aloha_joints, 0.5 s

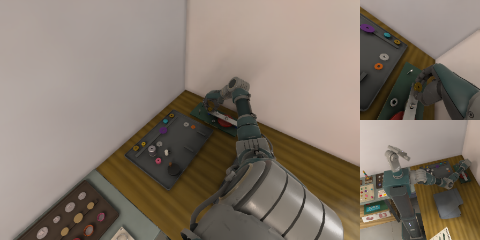R joints 11 43 39 60 52 -73 -52, 436 -639 58, 1 -1 -100, 100 2 1, 20, tips 15 29 124, 24 64 125, 6 65 125, -10 40 64, -21 39 58. Torso joints 763. Base. Head -46 48. Camera 107 -63 683, 47 -48 -75, -72 -70 0
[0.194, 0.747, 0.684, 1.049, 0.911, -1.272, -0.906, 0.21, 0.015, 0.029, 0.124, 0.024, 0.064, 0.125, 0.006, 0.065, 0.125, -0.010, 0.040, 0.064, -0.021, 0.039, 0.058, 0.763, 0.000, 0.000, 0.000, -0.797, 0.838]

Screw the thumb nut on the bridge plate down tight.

[0.241, 0.478, 0.707, 1.373, -0.006, -1.239, 0.323, 0.05, 0.016, 0.040, 0.121, 0.023, 0.058, 0.123, 0.006, 0.060, 0.123, -0.010, 0.040, 0.059, -0.021, 0.039, 0.055, 0.763, 0.000, 0.000, 0.000, -0.797, 0.838]
